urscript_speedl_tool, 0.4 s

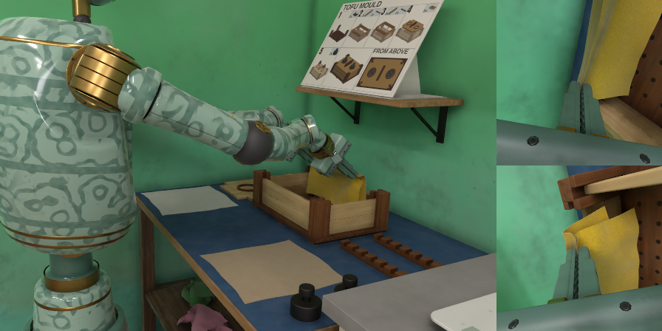R 299 330 1303, 71 61 35, -55 79 -28, 2. L 211 331 1480, 70 62 35, -56 79 -27, 2. Base. Camera 1307, 1 23 97, 100 -2 0

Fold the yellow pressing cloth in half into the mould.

speedl(in_tool([0.000, 0.017, 0.023, -0.01, 0.00, 0.00]), a=5) # right
rq_move(255) # right
speedl(in_tool([0.000, 0.015, 0.021, 0.00, 0.00, 0.00]), a=5) # left
rq_move(255) # left
set_base([0.000, 0.000, 0.000])
